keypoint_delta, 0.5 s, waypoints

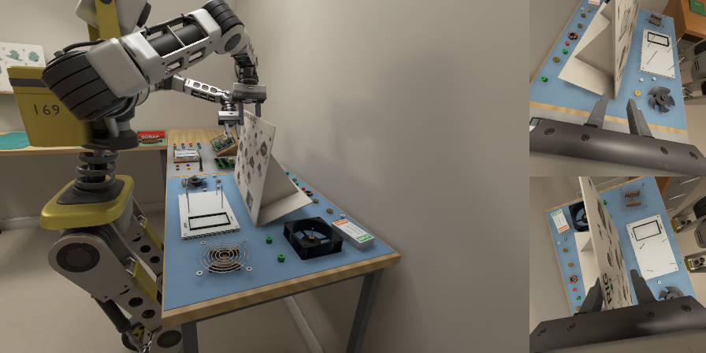R -44 118 814, 9 92 -39, -96 -2 -27, 44. L -129 222 1063, 23 73 -64, -94 0 -35, 33. Base. Camera 399, 2 36 93, 100 -5 0

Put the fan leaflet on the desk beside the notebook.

R484502504505491481505491481 L500500500 B500500500
